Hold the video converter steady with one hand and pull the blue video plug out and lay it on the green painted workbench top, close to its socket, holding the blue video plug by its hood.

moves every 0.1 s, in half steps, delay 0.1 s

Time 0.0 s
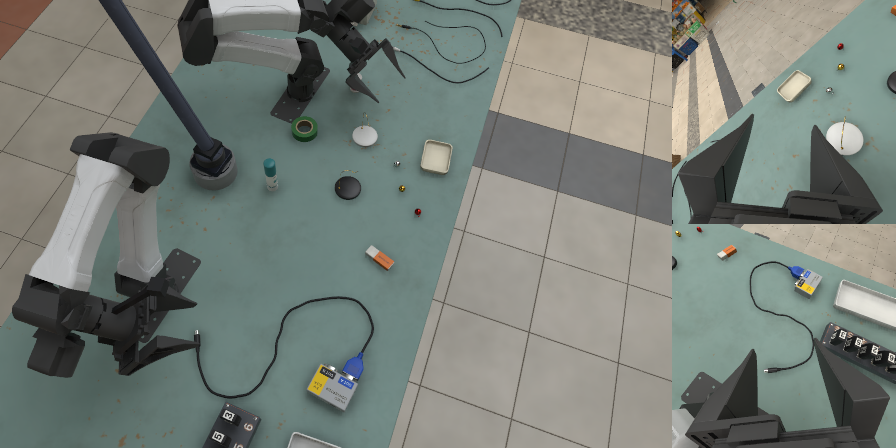C561 R449720328570571503522483404075 L536731464570554453428557459075

hold
R500496500499498502500 L500492497501502498500
R502492501495494503500 L499482489504506498500
R506484499488484506500 L497460472511518493500
R511476499478472511500 L496434451520532488500
R517474495465458515500 L495414429531546481500
R522482492454448519500 L493412413540558473500
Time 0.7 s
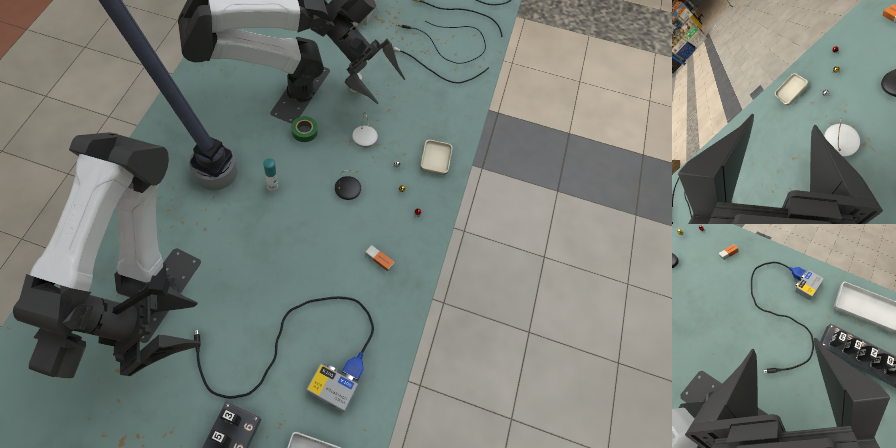C561 R449720328569572506526482405075 L535728461567554450427558464075

R523498488446442523500 L493426403546566468500
R527512483440438524500 L496446397550570463500
R527522476436436523500 L500462398551572459500
R528526471434434522500 L507468395549572452500
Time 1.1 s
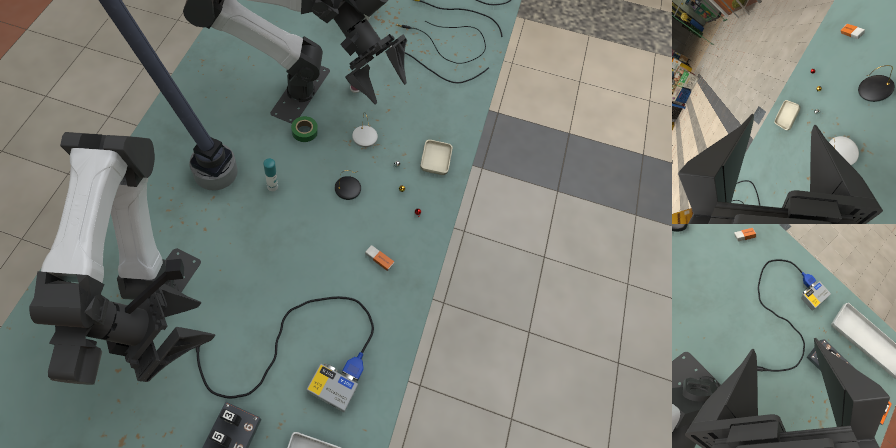C561 R453718329562578511551471419075 L533717447556555439427568495075

R528528466431434519500 L512470392544574445500
R527530463429434518500 L516472384540576440500
R529528457428434517500 L515476376537580438500
R533528455428434514500 L515474369533582437500
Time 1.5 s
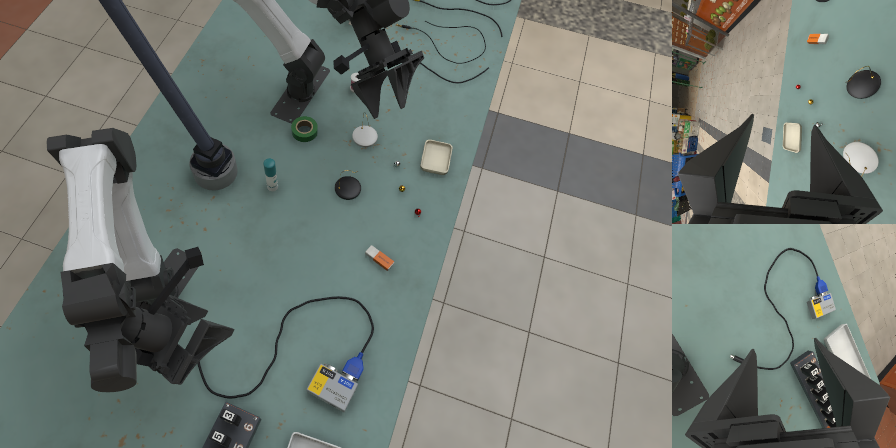C561 R456722329552585509574460446075 L531715433542560432442575531075

R536526452429434512500 L513474365530582434500
R539522452428434509500 L512480361525584433475
R543522450428436509500 L507488360524584432500
R547522451430436508500 L502498360521586432500
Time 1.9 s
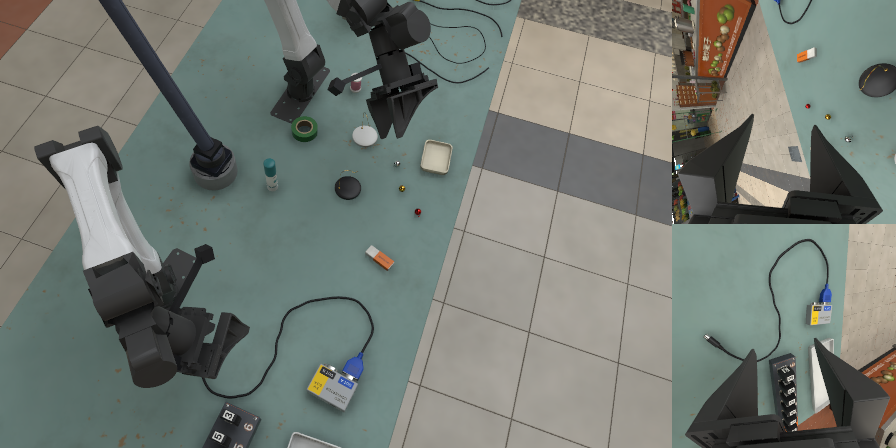C561 R460726327546589502587455481075 L531713415529562427475578557073

R549522452429438505500 L496508358518586433500
R553524453431438503500 L491516354517586434500
R553526456432440505500 L488524352513588433500
R555532460433442503500 L483530348511588432500
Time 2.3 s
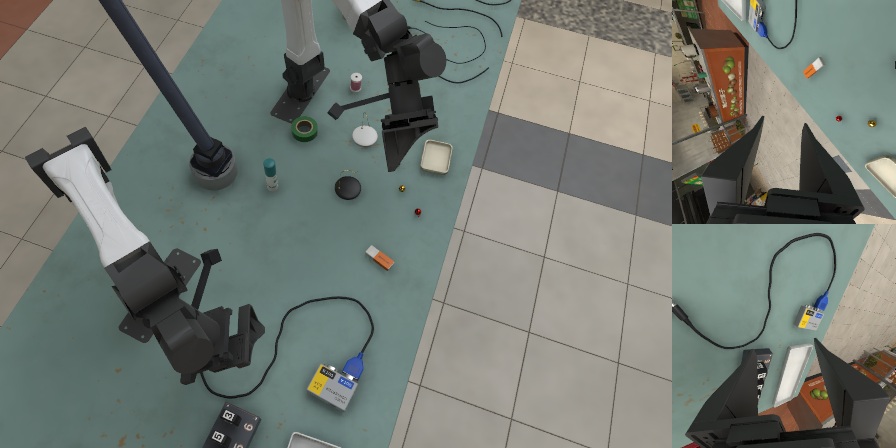C561 R466728323545589491589457518075 L529713397517563424517574565050

R554538464435442504500 L478542349510588433500
R556540465436444503500 L470554348507588434500
R559540465436446500500 L465568352506590435500
R562538468436446497500 L460578355504590437500
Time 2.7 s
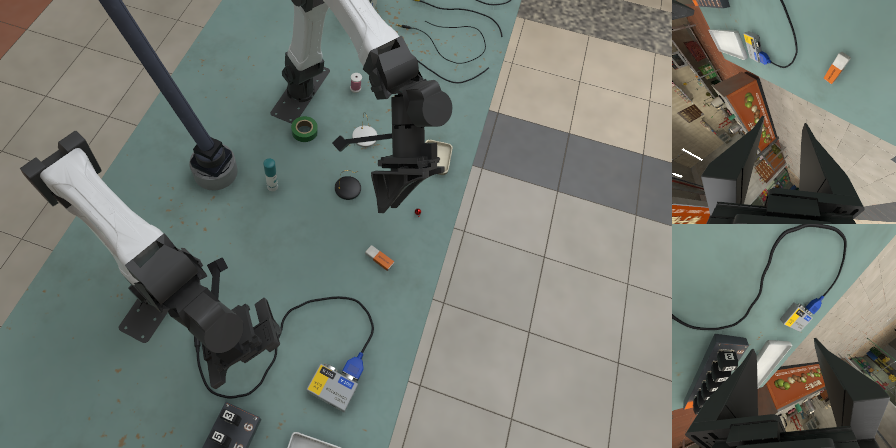C561 R473732321548585480578468554075 L526718373503563422561560551050

R562538470437448496500 L454588358503590438500
R564538474438450494500 L447594365503588441500
R560532476442454492500 L444594378503584446500
R556528481448460492500 L445592399502576453500
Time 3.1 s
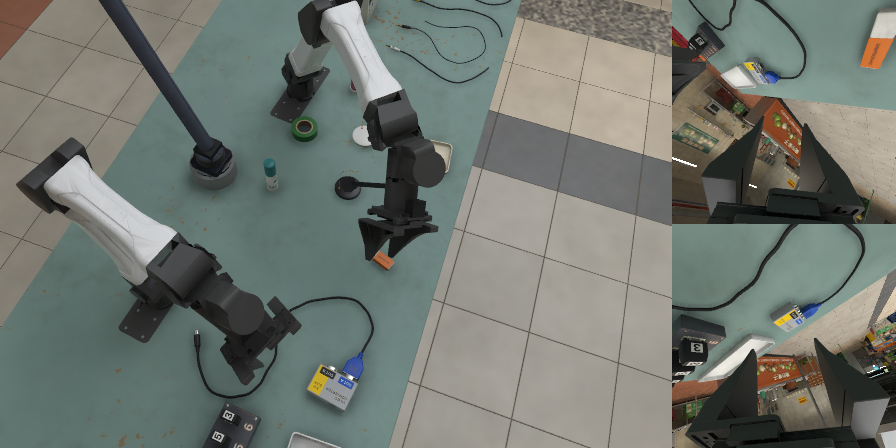C561 R479737319554580473565481573075 L521726355493563423586543528050

R548522482455468492500 L452582426502564463500
R539516483465476492500 L463566453503550471500
R528512484474484494500 L474548474
L483530489502524488500
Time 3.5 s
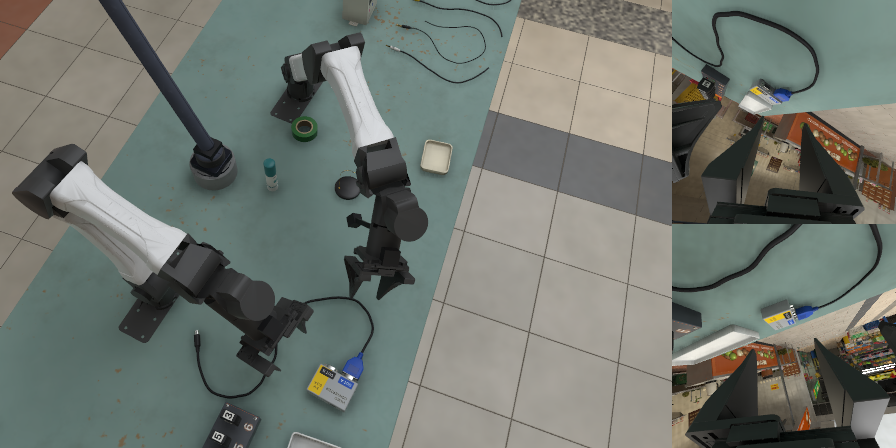C561 R485740319560573468552494585075 L515736342484565426597526502050

hold
L493512497
hold
hold
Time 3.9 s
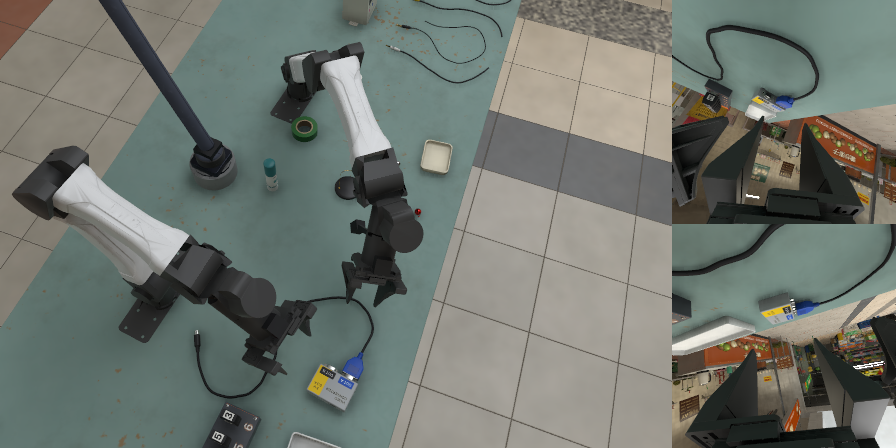C561 R487740317563570466549498587075 L514739341482566427598521494050

R507510498497496503500
R516510493497494503500
R526522487498490506500
R533536481497488510500
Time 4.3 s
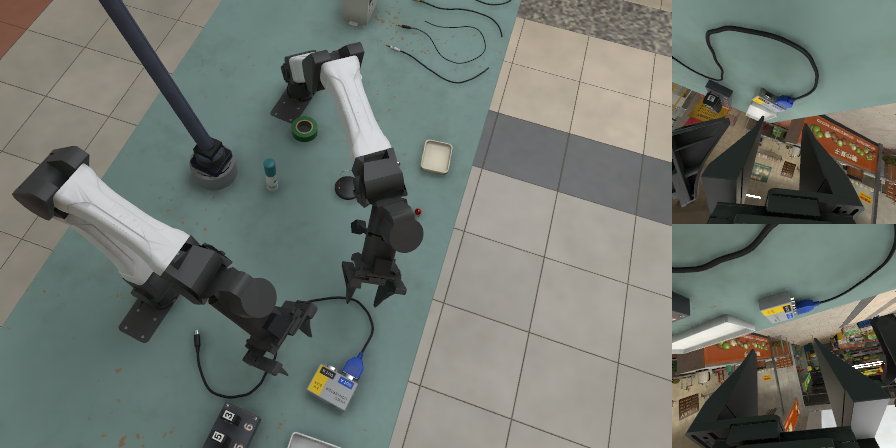C561 R487740317563570466548499587075 L514739341482566427598520493050

R534556476497486510500
R532578477498486512500
R530584478498488509500
R529584480496490505500
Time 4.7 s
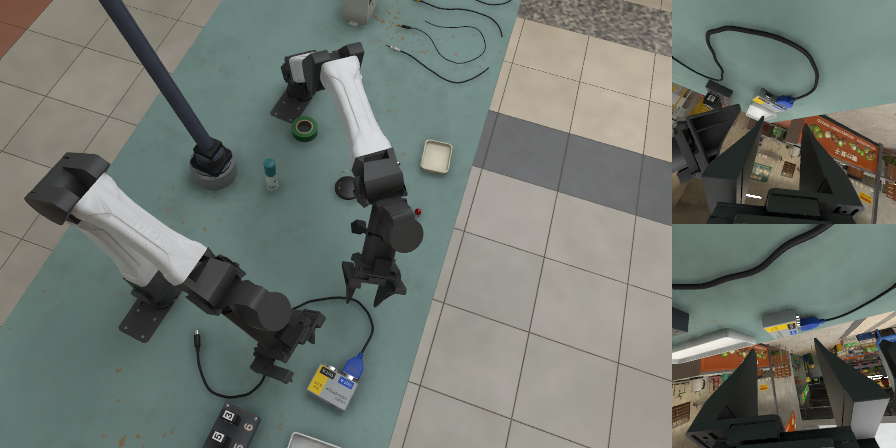C561 R489748315558575469545502589075 L514739341482566427598520493050

R525580482496494502500
R521570486
R520554488497500497500
R522536489
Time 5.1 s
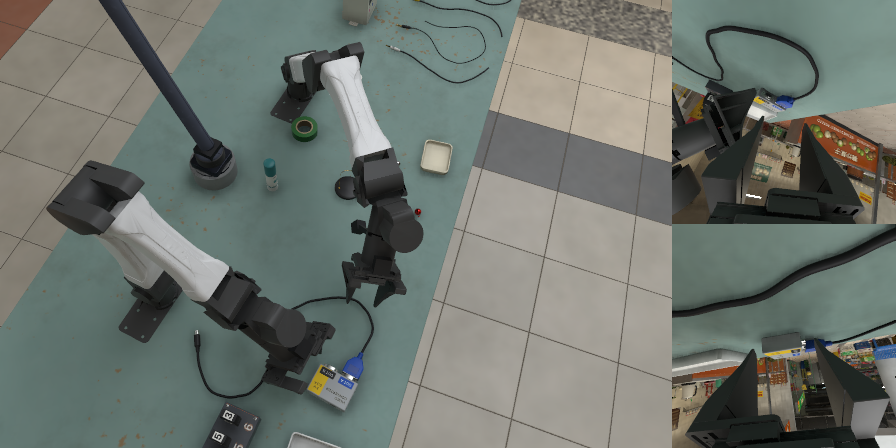C561 R491759314556578471542503591075 L514739341482566427598520493050

R517522491
R513514493497502495500
hold
hold
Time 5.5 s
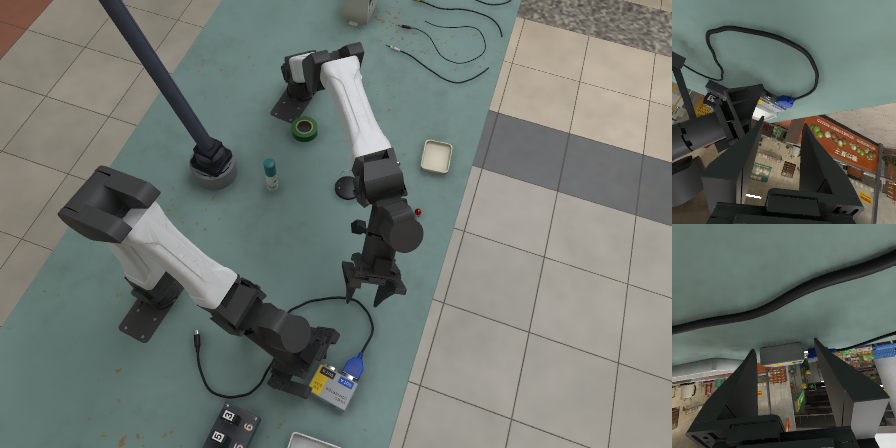C561 R494762313557577471542503591075 L514739341482566427598520493050

R500512497
R509502492501502496500
R520492485502504491500
R524488483
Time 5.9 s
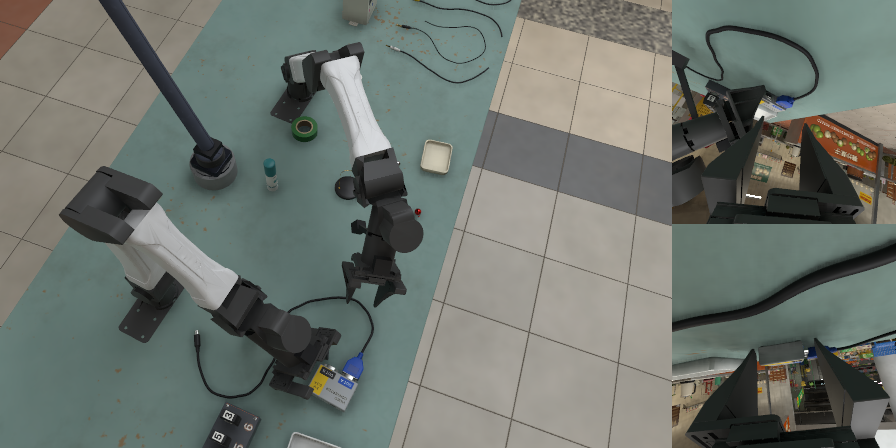C561 R495762312558576470542503591075 L514739341482566427598520493050

R525488484502502488500
hold
R524488486500502490500
hold
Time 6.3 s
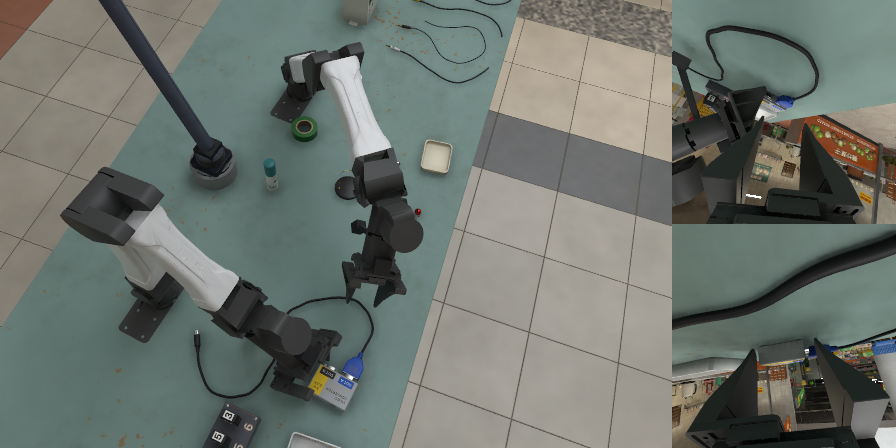C561 R495762311559575470543502590075 L514739341482566427598520493050

R519490489501502493470
hold
hold
hold
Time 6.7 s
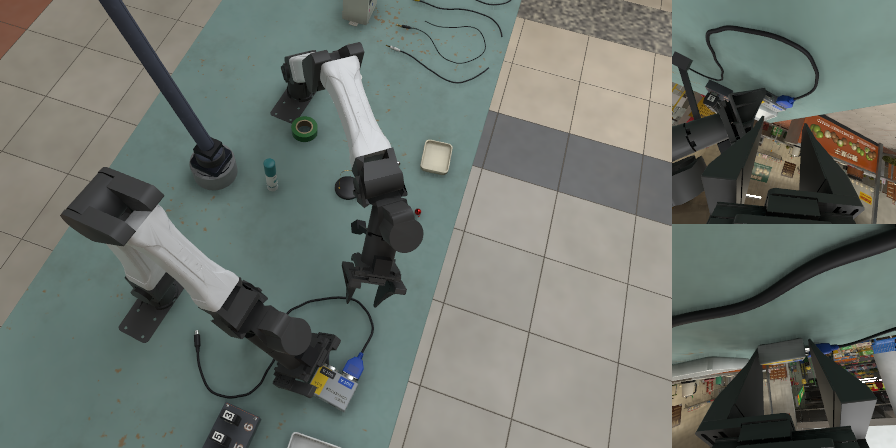C561 R496762311560575470543502590061 L514739341482566427598520493050

R515488491
R511478493498498496500 L491512495503500503500
R504466495498494499500 L489512491506498502500
R502456501498486499500 L486512486
R501452508500478497500 L481514479
R492458519501468496500 L478518477506496502500
R489468527503460497500 L476524478
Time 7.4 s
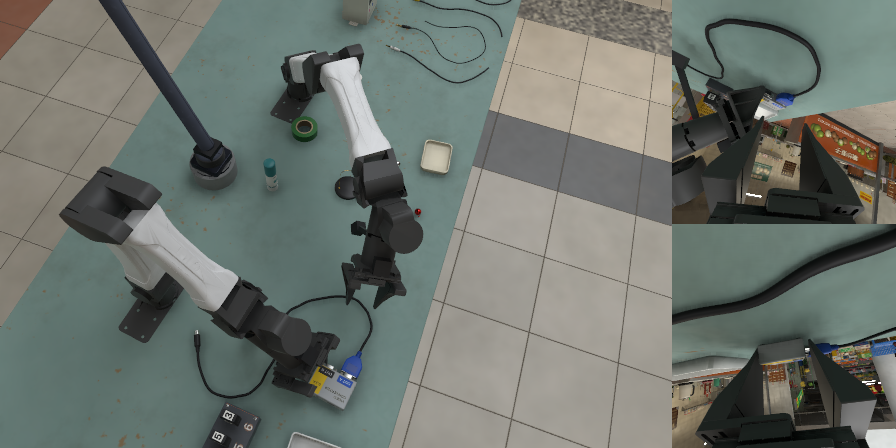C561 R495761312559576472541502591061 L513737339481565427598520493050

R489480532504456495500 L476528478507496503500
R486492537505452497500 L481528479
R484502539507452498500 L483528476
R481510536507452498500 L485526478
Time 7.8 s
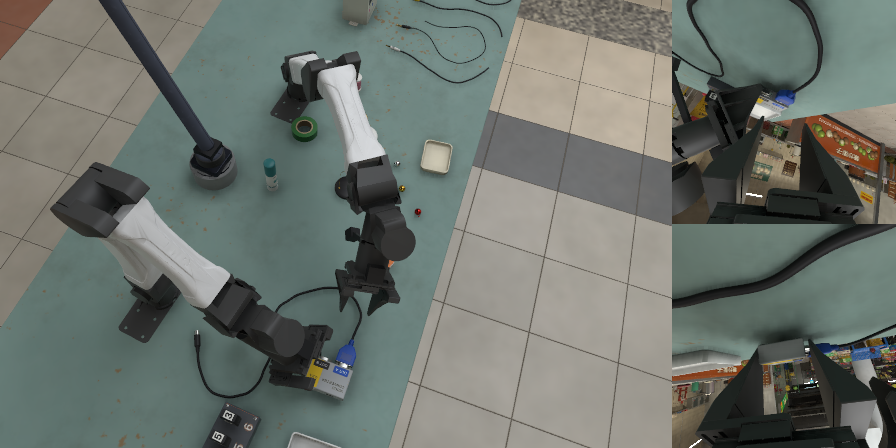C561 R493759315562576482527501596061 L510738336481565427598521493050

R485522532505458497500 L485526478
R491532524504462495500 L482526481
R496536517504470495500 L483526483
R496540517504478498500 L483526489
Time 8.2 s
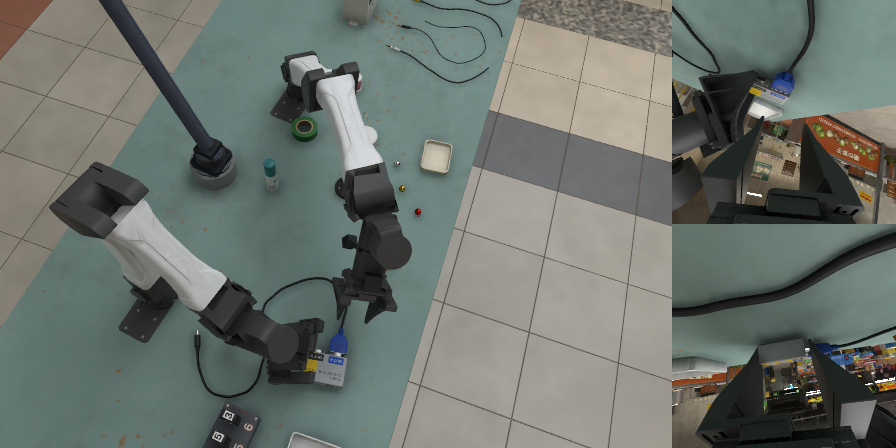C561 R491761318564577494512499599061 L509738332481565426598521493050

R493540518
R488538518
hold
R483536517507494508500
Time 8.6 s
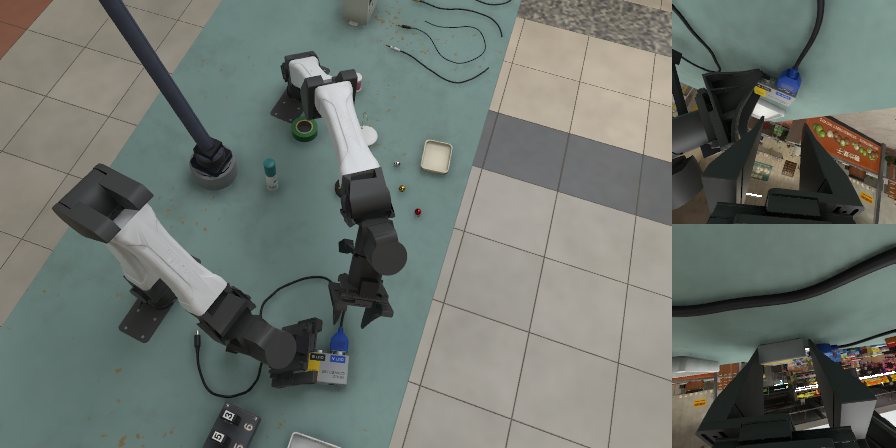C561 R492761318567574498504499600061 L507739331481565426598521493050

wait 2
L494510495500500500500
L490504490494504498500
L487520484493506497500
L484542482
L481578482498504499500
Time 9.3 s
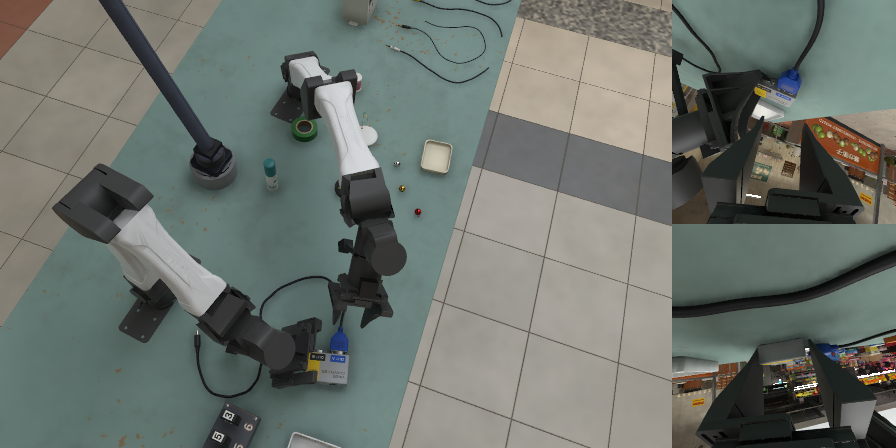C561 R492761318567574498504499600061 L507739331481565426598521494050

L478600482500502500500
L481596479500500500500
L482590478
L485582483
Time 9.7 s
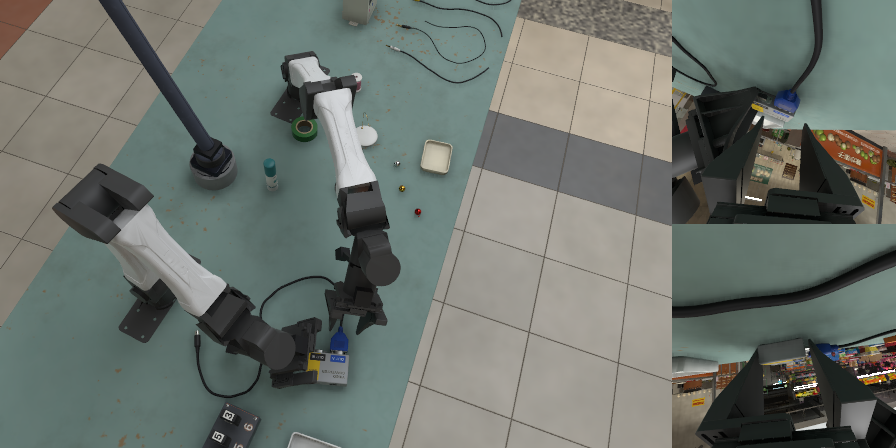C561 R492761318567574498504499600061 L505747330480565427597521492050

L489570488
L492554494
hold
hold
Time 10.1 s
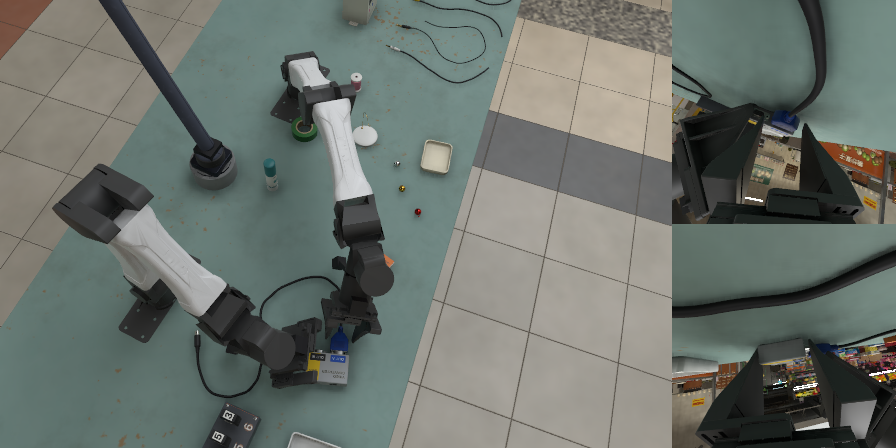C561 R493761318568574498504499600061 L503754328480565427597521492050

hold
L498534493500498500500
L498534490500498500470
L498536490500498500500
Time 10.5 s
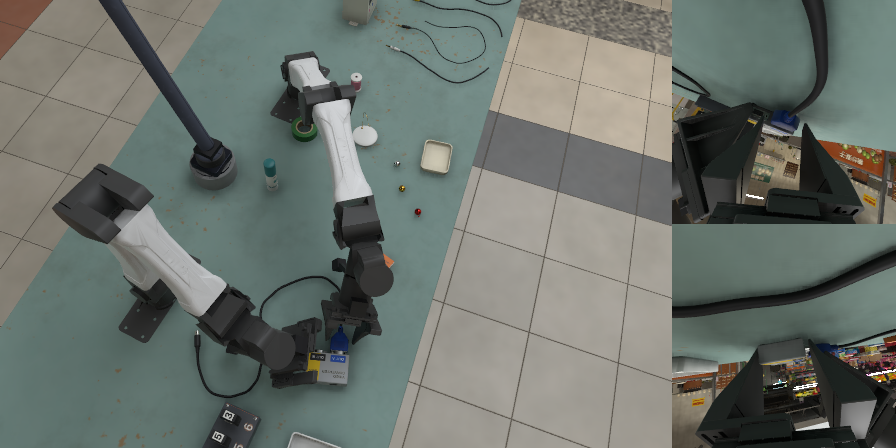C561 R493761318568574498504499600061 L503754328480564426597521492050

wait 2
R473540517507498513500 L497536497
R433562526512504533500 L496538515510498503500
R382588536518514558500 L498546537522498505500
R329614545521520583500 L498568570537496509500
R279634551523528603500 L496592604554494513500
R269638538517532606500 L494612636570494515500
R270636518510538606500 L492630670585492519500
R270628496499544604500 L487646708602490523500
R272622487497546603500 L485644724610490526500
R271626540518528602500 L486572655575494522500
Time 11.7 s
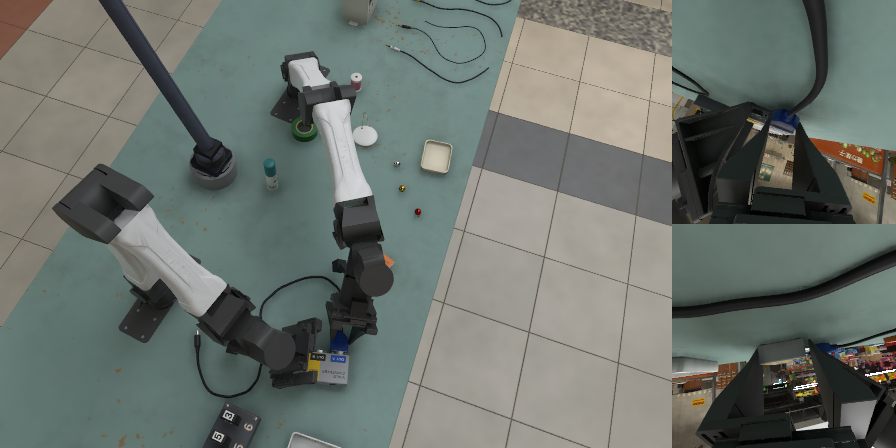C561 R491763318565576498505497600061 L504755328481565426598521492033

R280624593539508595500 L489496581536498516500
R342598579530502568500 L488476562526500516500
R409566550519500541500 L488476560524500514500
R424556544517502534500 L488478560
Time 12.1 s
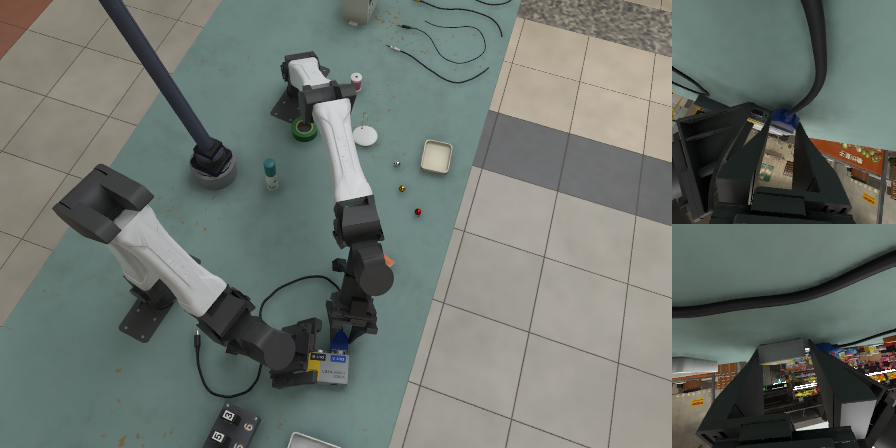C561 R491763318566575499504498600061 L505754329481565427597521493033

R422560543515504535500
R419566540
hold
L489486545518500512500
L493490525511500506500
L495498503502500501512
L497512495500500497500
L499528489498500493500
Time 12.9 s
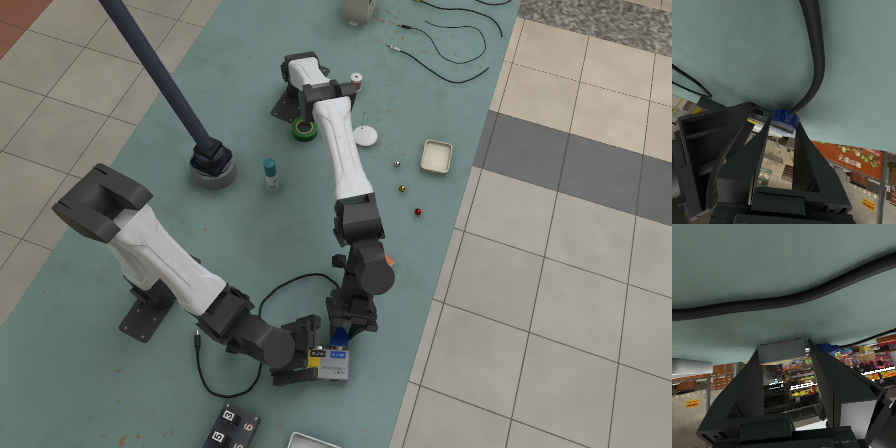C561 R492762319568574501501498600061 L504754330480566428597522493033

L498532486499500492500
L504534485498500490500
hold
hold
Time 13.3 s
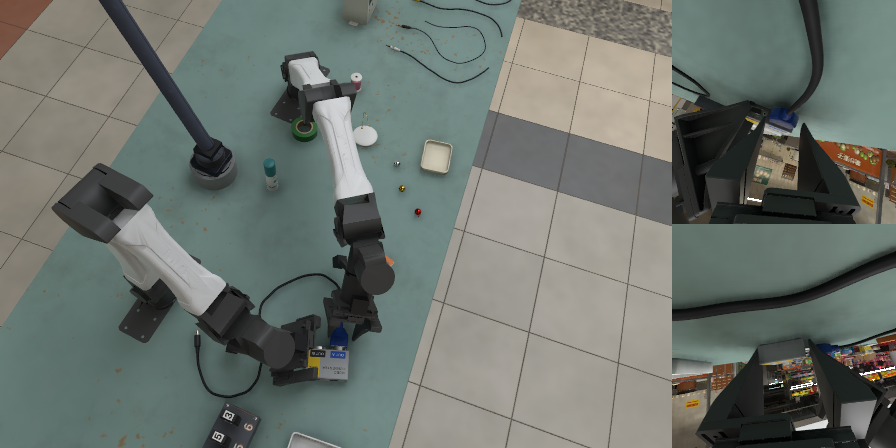C561 R492762319568574501501498600061 L504754329482566427598520493045

hold
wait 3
L494536495
L491538495
L489540494
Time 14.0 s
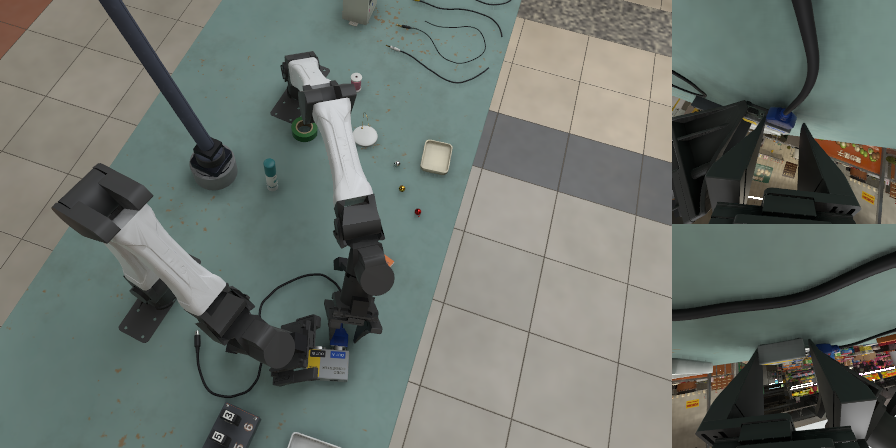C561 R492762319568574501501498600061 L505754328482565426598519493045

L491540495504502498475
hold
hold
R413568535516508541500
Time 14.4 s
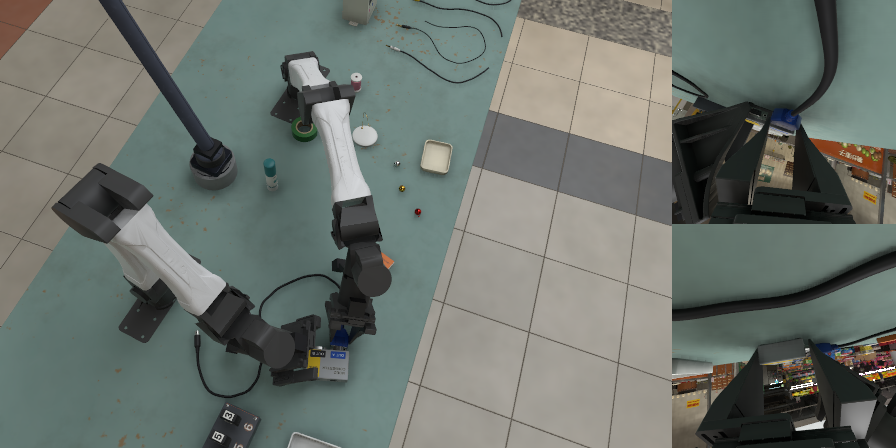C561 R492762319567574500502497600061 L504754328482565426598519492034

R408572534 L500538503507500498500
R388582534516512551500 L501540524516498503500
R360598531514518565500 L502548552529498505500
R308620536514524588500 L499572591548496510500
R259638532512534610500 L496598633570494515500
R249638509501542614500 L489620673587492519500
R249634478491550613500 L488636713608490522500
R252624445478560611500 L485650759628490528500
R256612433472562608500 L481648787639488532500
R261620511502540609500 L479590709600492526500
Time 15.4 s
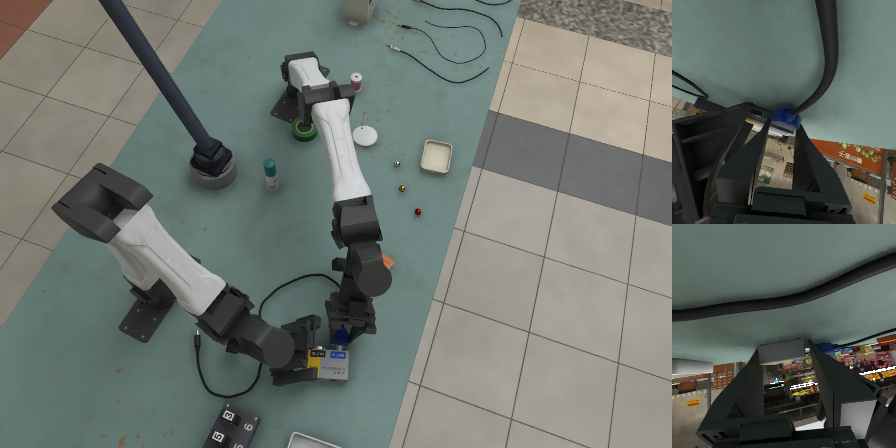C561 R490764319565576499505497600061 L505756334480572434597522495034

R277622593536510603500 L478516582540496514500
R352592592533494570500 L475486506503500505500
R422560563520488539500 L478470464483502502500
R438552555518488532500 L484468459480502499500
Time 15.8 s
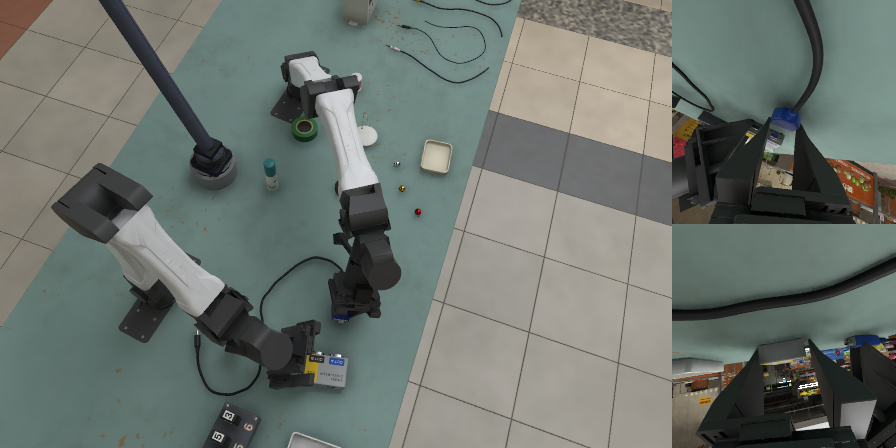C561 R490763317566575496508498600061 L504755341478578441597526499034

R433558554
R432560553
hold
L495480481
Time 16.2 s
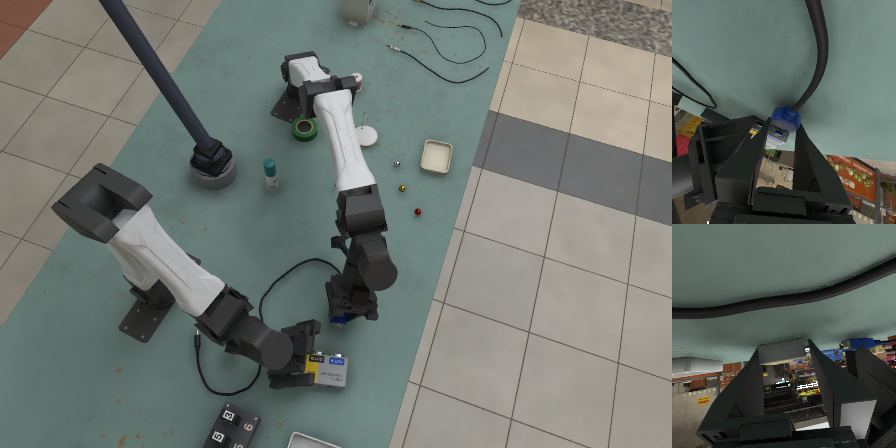C561 R491762318567574497506499600061 L503754339478575438597525497035

hold
hold
hold
hold
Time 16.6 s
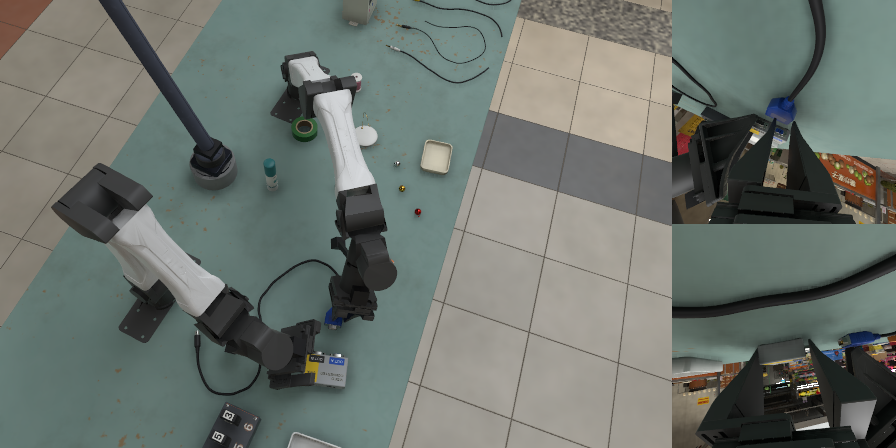C561 R492762318567574497506499600061 L503754338479575437597525497020

hold
L496484486493500502537
hold
hold
hold
